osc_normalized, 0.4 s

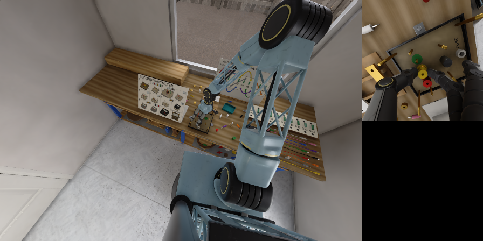R 569 140 800, -3 4 -100, -79 62 5, 19, tips 0 -23 176, 30 102 173, 0 20 178, -30 100 174. Base. Camera 5 216 1663, 48 10 -87, 20 -98 0

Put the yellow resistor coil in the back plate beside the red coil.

[0.001, -0.003, 0.008, 0.000, 0.000, 0.000, 0.73, 0.000, -0.036, 0.008, 0.000, 0.001, 0.001, 0.000, 0.057, 0.013, 0.000, 0.000, 0.000, 0.000, 0.000, 0.000]
